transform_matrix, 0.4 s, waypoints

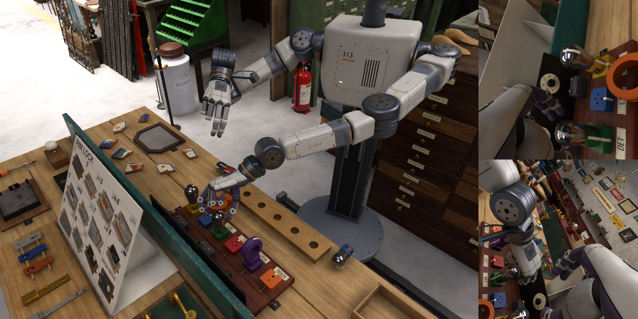R 600 -280 272, 50 -5 -87, 72 59 38, 48, tips 15 15 125, 24 78 125, 6 79 125, -10 40 66, -21 39 60. L 742 -202 103, 51 2 -86, -35 92 -19, 49, tips 15 -15 124, 24 -79 125, 6 -79 125, -10 -40 64, -22 -39 60. Base. Camera 1260 206 794, -67 -42 -61, -49 87 -6
right matrix: -0.487 0.717 0.499 0.600 0.809 0.585 -0.051 -0.280 -0.329 0.379 -0.865 0.272; gripper: 0.048; thumb: 0.015 0.015 0.125; index: 0.024 0.078 0.125; middle: 0.006 0.079 0.125; ring: -0.010 0.040 0.066; little: -0.021 0.039 0.060
left matrix: -0.784 -0.350 0.512 0.742 -0.396 0.918 0.022 -0.202 -0.477 -0.186 -0.859 0.103; gripper: 0.049; thumb: 0.015 -0.015 0.124; index: 0.024 -0.079 0.125; middle: 0.006 -0.079 0.125; ring: -0.010 -0.040 0.064; little: -0.022 -0.039 0.060
base: 0.000 0.000 0.000

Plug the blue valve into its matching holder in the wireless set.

right matrix: -0.487 0.718 0.498 0.599 0.811 0.584 -0.049 -0.280 -0.326 0.380 -0.866 0.273; thumb: 0.015 0.016 0.125; middle: 0.006 0.080 0.125
left matrix: -0.802 -0.216 0.557 0.717 -0.276 0.961 -0.025 -0.151 -0.530 -0.174 -0.830 0.134; gripper: 0.048; ring: -0.010 -0.040 0.066; little: -0.021 -0.039 0.060
base: 0.000 0.001 0.000
